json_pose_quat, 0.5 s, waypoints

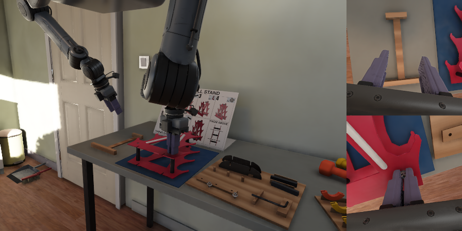R 209 -84 95, -1 -1 -100, -19 -98 1, 8. L 285 287 174, 45 -12 -89, -26 -97 0, 53. Base. Camera -415 -477 400, 82 52 -24, 54 -84 4
{"right": {"position": [0.209, -0.084, 0.095], "rotation": [0.004, 0.995, -0.096, -0.003], "gripper": 0.008}, "left": {"position": [0.285, 0.287, 0.174], "rotation": [0.032, 0.962, -0.127, 0.237], "gripper": 0.053}, "base": [0.000, 0.000, 0.000]}

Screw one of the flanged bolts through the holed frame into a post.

{"right": {"position": [0.209, -0.084, 0.096], "rotation": [0.003, 0.993, -0.119, -0.001], "gripper": 0.000}, "left": {"position": [0.286, 0.286, 0.174]}}
